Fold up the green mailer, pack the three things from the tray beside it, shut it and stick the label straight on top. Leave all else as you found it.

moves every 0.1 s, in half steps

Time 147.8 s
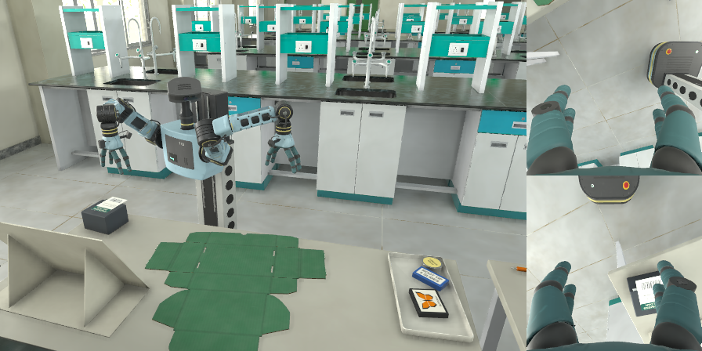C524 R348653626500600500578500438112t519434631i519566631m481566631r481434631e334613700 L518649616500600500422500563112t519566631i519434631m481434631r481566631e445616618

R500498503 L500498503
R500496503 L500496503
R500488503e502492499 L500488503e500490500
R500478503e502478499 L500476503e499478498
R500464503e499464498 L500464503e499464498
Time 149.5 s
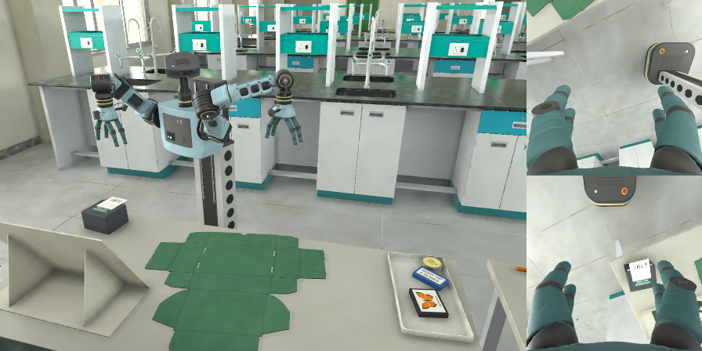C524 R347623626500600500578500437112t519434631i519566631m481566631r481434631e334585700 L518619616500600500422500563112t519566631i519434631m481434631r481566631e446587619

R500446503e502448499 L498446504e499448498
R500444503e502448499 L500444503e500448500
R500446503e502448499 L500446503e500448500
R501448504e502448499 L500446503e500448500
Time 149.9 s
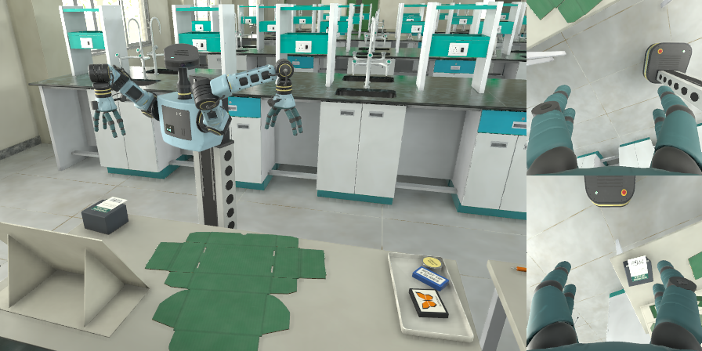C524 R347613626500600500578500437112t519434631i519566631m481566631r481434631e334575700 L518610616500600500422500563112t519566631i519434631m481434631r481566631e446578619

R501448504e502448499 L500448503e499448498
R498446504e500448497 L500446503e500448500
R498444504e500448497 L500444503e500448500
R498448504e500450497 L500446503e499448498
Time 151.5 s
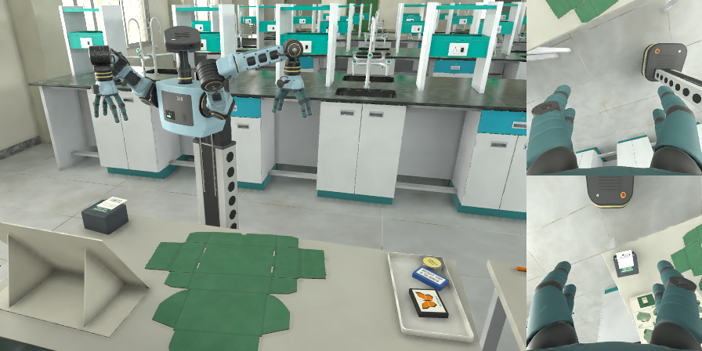C524 R357598615500600500581500441112t519434631i519566631m481566631r481434631e338558690 L528594613500600500419500559112t519566631i519434631m481434631r481566631e453561613

B517541531
B519546536
B520551540
B522556543
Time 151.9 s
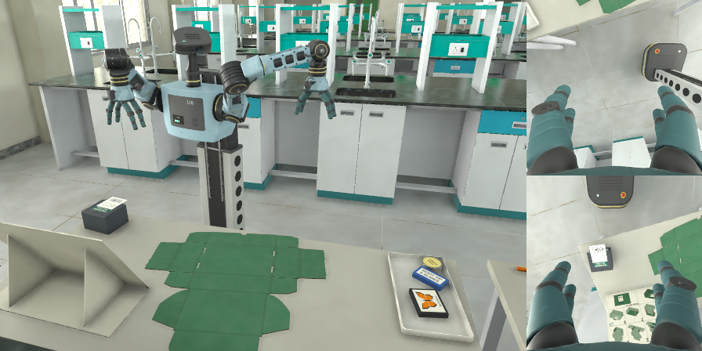C524 R380598590500600500587500451112t519434631i519566631m481566631r481434631e353558664 L550594607500600500413500550112t519566631i519434631m481434631r481566631e475561600

B523560545
R503498503 B524562547
B524562548
B525562548
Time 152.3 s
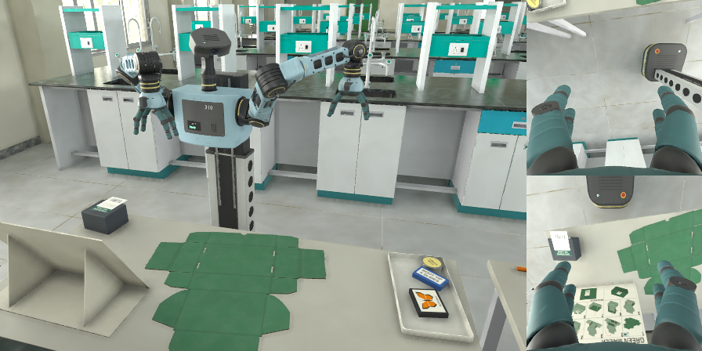C524 R414598562500600501593500463112t519434631i519566631m481566631r481434631e376558633 L580594602500600500407500537112t519566631i519434631m481434631r481566631e506561585

B524561547
B523560545
B522557543
B521552540
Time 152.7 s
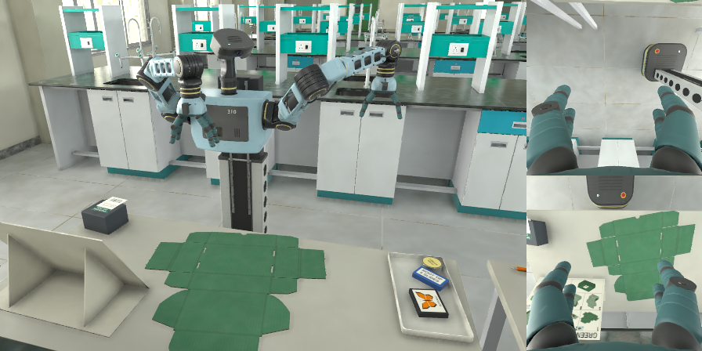C524 R450598541500600500597500476112t519434631i519566631m481566631r481434631e403558605 L609594602500600500403500524112t519566631i519434631m481434631r481566631e538560576

B519547537
B517541532
B515535527
B512528521
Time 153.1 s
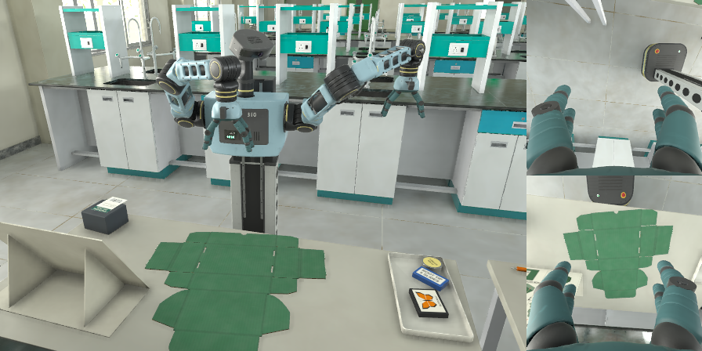C524 R475598529500600500599500485112t519434631i519566631m481566631r481434631e423558588 L628594605500600500401500516112t519566631i519434631m481434631r481566631e561560571

B508520516
B505512510
hold
hold
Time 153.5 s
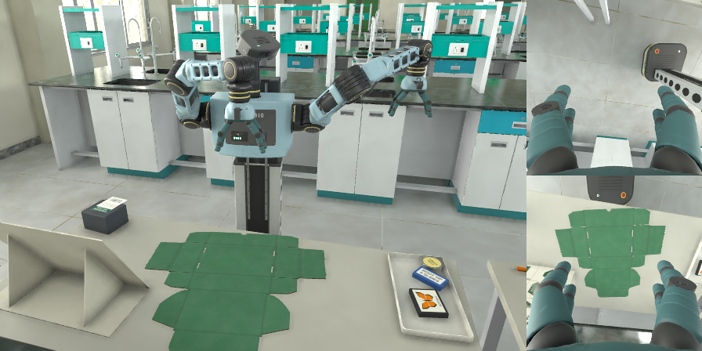C524 R482598526500600500599500487112t519434631i519566631m481566631r481434631e431558582 L633594606500600500401500513112t519566631i519434631m481434631r481566631e569560570

hold
hold
hold
hold
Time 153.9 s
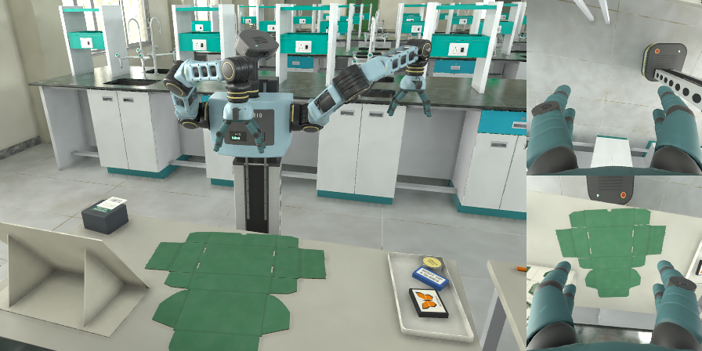C524 R481598526500600500599500487112t519434631i519566631m481566631r481434631e431558582 L633594606500600500401500513112t519566631i519434631m481434631r481566631e569561571

hold
hold
hold
R500500503499498498500
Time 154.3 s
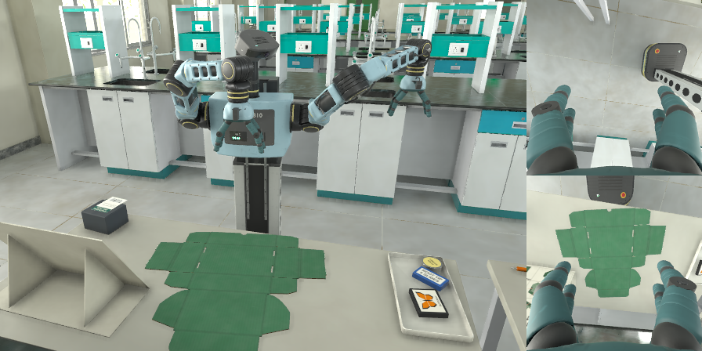C524 R481598526500600500599500487112t519434631i519566631m481566631r481434631e431558582 L633594606500600500401500513112t519566631i519434631m481434631r481566631e569561570

R510504502500492494500
R523512502501482486500
R538520501502470475500e491512489
R555526502500458463500e484516488
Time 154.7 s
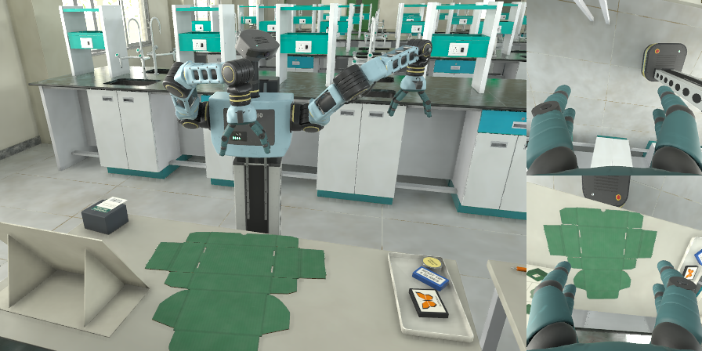C524 R486600526509600501600491499112t519434631i519566631m481566631r481434631e430559581 L633594606500600500401500513112t519566631i519434631m481434631r481566631e569560570

R575528504496446450500e478522484
R593522506490438437500e472530480
R607514510484432424500e465536475
R615498511473432412500e458542473
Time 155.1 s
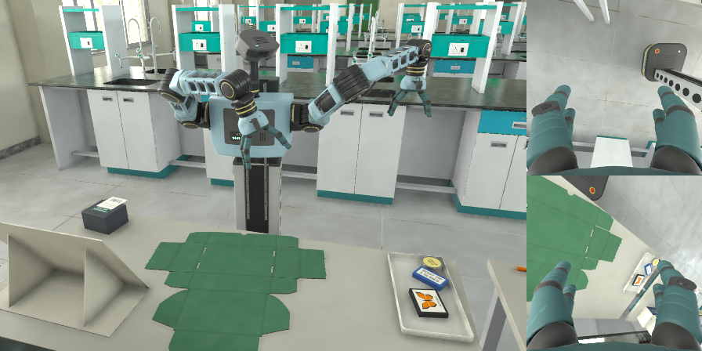C524 R503604527543590505584458535112t519434631i519566631m481566631r481434631e426563578 L633594606500600500401500513112t519566631i519434631m481434631r481566631e569561570

R616478508463438402500e454546474
R609456500451448395500e449554475
R593434488439464391500e446562475
R569418472431486393500e442568476
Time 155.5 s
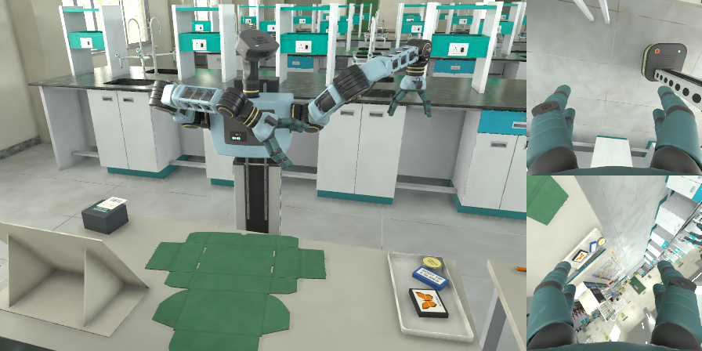C524 R523596526585552503535438570112t519434631i519566631m481566631r481434631e419571574 L633594606500600500401500513112t519566631i519434631m481434631r481566631e569561571

R535410449425510401500e439572482
R498416428422536414500e437578486
R458436406424560434500e438582490
R422470393435580459500
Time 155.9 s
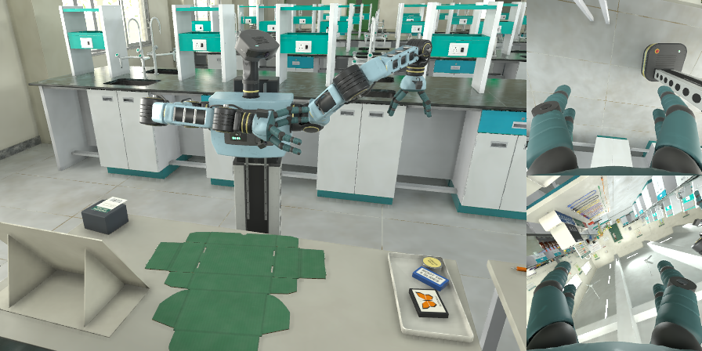C524 R523581512596503472527461588112t519434631i519566631m481566631r481434631e409583572 L633594606500600500401500513112t519566631i519434631m481434631r481566631e569561571

R398522392456594486500e446590499
R390584407488596511500e456598501
R386654427526592530500e472598501
R363716447568584544500e474590507
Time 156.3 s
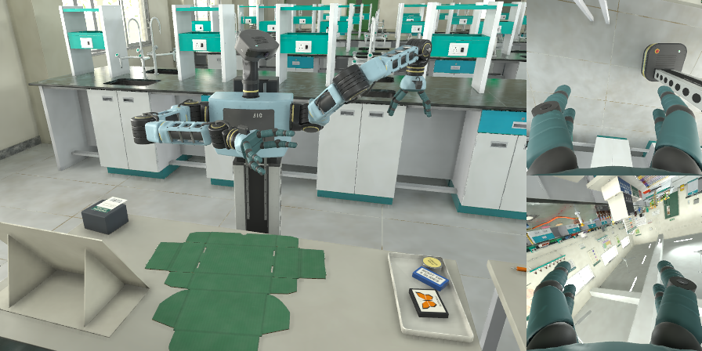C524 R504596495568506427571468563112t519434631i519566631m481566631r481434631e400598572 L633594606500600500401500513112t519566631i519434631m481434631r481566631e569561571

R324748462599576546500e466574516
R285746488618568541500e450550528
R267724525624560535500e441532536 L497498503
R263696569622548534500e439526540
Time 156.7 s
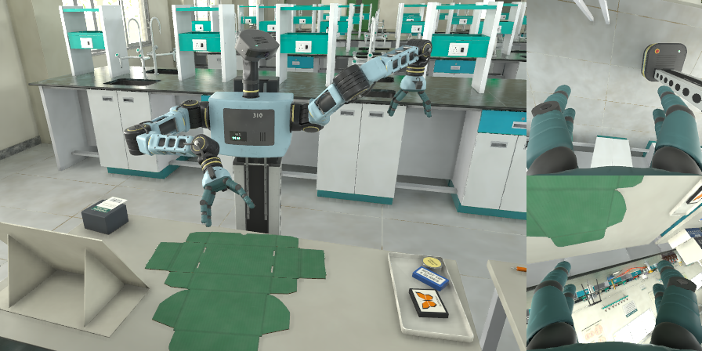C524 R468638494530566431593464506112t519434631i519566631m481566631r481434631e392608577 L633594606500600500401500513112t519566631i519434631m481434631r481566631e569561570

R275662604614534539500e443526541
R292622618596518546500e450530543
R313588618579506551500e462524536
R334558605563498551500e469522532
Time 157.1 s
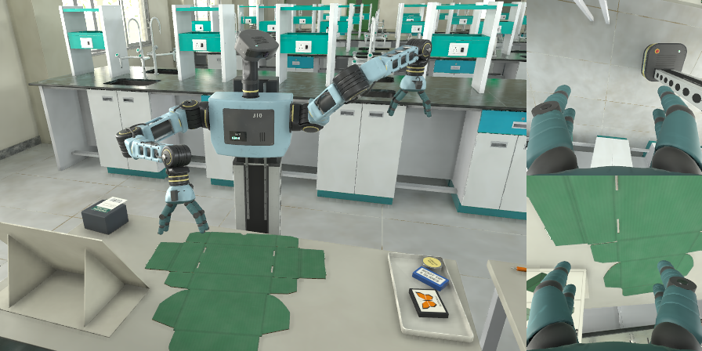C524 R434659513503596473598492484112t519434631i519566631m481566631r481434631e383613584 L633594606500600500401500513112t519566631i519434631m481434631r481566631e569561571

R358538592552494545500e475516527
R383522578543494537500e483514520
R409512563535496531500e488512516
R436506548527498522500e494512511
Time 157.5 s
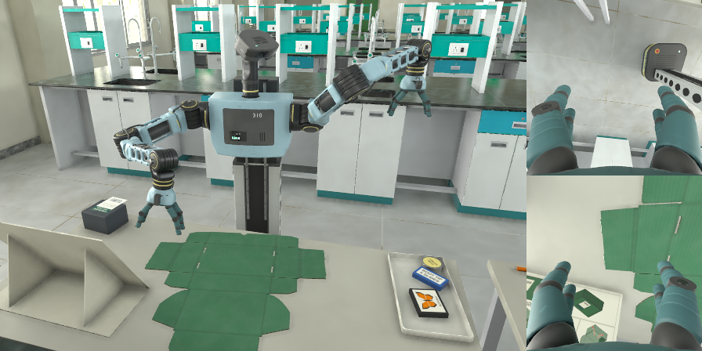C524 R414663526484599497598516488112t519434631i519566631m481566631r481434631e378616589 L633594606500600500401500513112t519566631i519434631m481434631r481566631e569561571

R461502531517498514500e497506505
hold
R491500508
hold
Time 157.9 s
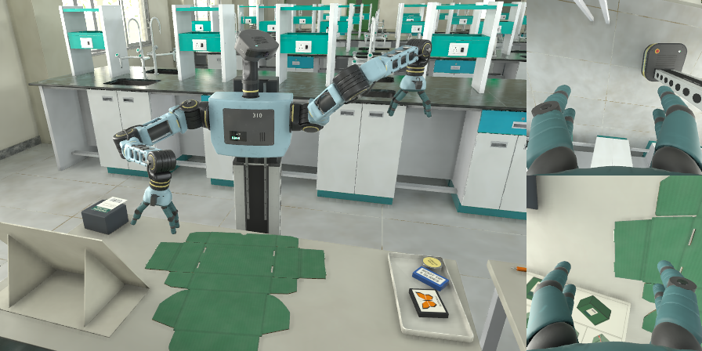C524 R411664529480598502597521490112t519434631i519566631m481566631r481434631e378616590 L633594606500600500401500513112t519566631i519434631m481434631r481566631e569561571

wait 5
R500498503
hold
hold
hold
hold
L500502500
L499506496500502500500
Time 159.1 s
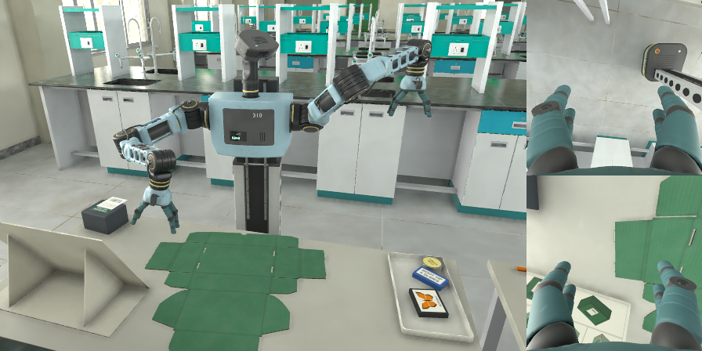C524 R411663529479598502597521490112t519434631i519566631m481566631r481434631e378616590 L633594606500600500401500513112t519566631i519434631m481434631r481566631e569561570

L499514487500506500500
L500522479499508498500
L501532470499510498500e489526475
L500542463500514497500e488536468
